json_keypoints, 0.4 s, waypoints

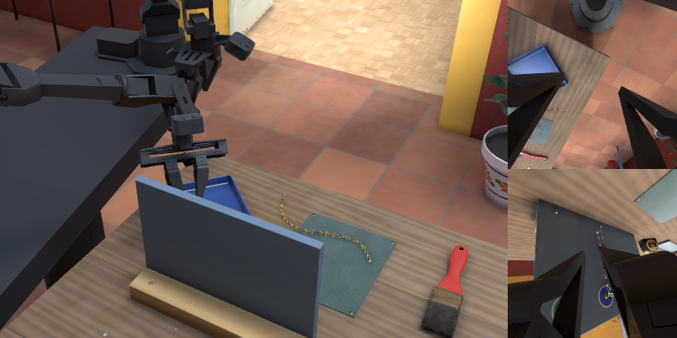R 451 -221 134, 39 -59 -70, 81 59 -4, 17. L 341 78 170, -1 -3 -100, 1 100 -3, 66. Camera 838 -1015 850, -26 76 -59, 94 33 0
{"right": {"points": [403.8, -149.5, 218.0, 436.2, -231.6, 134.7, 466.1, -210.0, 133.2]}, "left": {"points": [342.2, 82.1, 290.1, 341.9, 121.4, 168.8, 340.8, 35.5, 171.4]}}

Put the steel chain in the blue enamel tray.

{"right": {"points": [465.9, -155.0, 125.6, 483.9, -262.6, 72.3, 518.7, -250.4, 72.2]}, "left": {"points": [342.2, 82.1, 290.0, 341.9, 121.5, 168.8, 340.8, 35.6, 171.4]}}
